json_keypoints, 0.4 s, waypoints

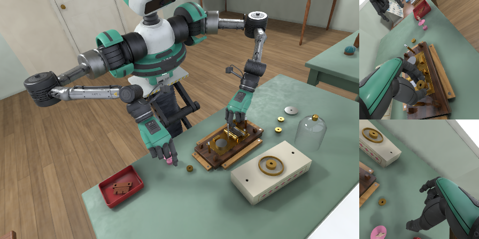R 517 -269 149, 0 0 -100, 100 0 0, 54, tips 15 0 125, 15 94 125, 6 43 74, -10 40 66, -22 39 60. L 492 57 66, 0 0 -100, -17 99 0, 16, tips 15 -30 124, 23 -61 125, 6 -62 125, -9 -41 57, -21 -40 52. Base. Camera 966 -426 674, -68 35 -64, 56 81 -16
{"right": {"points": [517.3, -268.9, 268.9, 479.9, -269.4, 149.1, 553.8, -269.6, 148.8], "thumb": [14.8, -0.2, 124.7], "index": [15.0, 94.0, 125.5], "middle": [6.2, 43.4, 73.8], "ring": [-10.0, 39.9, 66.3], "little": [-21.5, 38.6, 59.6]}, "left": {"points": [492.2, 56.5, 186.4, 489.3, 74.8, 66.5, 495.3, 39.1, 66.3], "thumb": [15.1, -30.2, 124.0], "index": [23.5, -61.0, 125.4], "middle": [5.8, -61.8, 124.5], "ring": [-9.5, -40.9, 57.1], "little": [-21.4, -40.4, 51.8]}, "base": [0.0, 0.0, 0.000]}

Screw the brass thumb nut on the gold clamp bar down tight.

{"right": {"points": [517.3, -269.2, 268.8, 480.0, -269.7, 149.0, 553.6, -269.8, 148.7], "thumb": [14.9, -0.2, 124.7], "index": [15.0, 94.2, 125.5], "middle": [6.2, 43.8, 73.1], "ring": [-10.0, 39.9, 65.7], "little": [-21.1, 39.1, 59.3]}, "left": {"points": [491.3, 55.1, 187.0, 497.6, 63.9, 67.0, 484.0, 46.7, 67.1], "thumb": [15.5, -46.3, 119.0], "index": [22.0, -52.3, 122.5], "middle": [5.7, -55.0, 121.7], "ring": [-9.6, -41.2, 56.7], "little": [-21.1, -40.6, 51.4]}, "base": [-0.1, 0.4, 0.000]}
